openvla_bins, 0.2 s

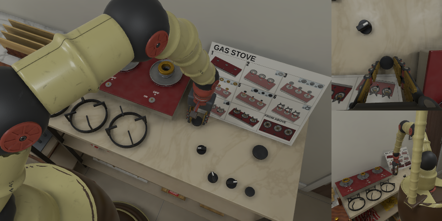R 131 33 1020, 2 50 87, -92 -33 21, 44. Base. Camera 1790, -1 -50 -87

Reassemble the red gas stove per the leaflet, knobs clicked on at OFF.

128 125 122 128 128 128 66 128 128 128
